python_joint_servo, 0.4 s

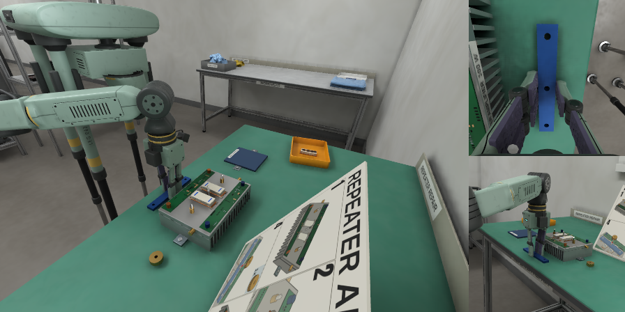R joints 79 99 -76 123 -74 96 -55, 598 -108 19, 0 0 -100, -98 -19 0, 22. Torso joints 581. Base. Camera 1020 -356 410, -54 66 -52, 76 64 3
arm.servo_j([1.381, 1.730, -1.326, 2.151, -1.300, 1.683, -0.960])
arm.gripper.move(0.022)
torso.move(0.581)
base.move(0.000, 0.000, 0.000)

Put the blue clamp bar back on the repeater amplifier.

arm.servo_j([1.381, 1.741, -1.307, 2.142, -1.281, 1.694, -0.962])
arm.gripper.move(0.000)
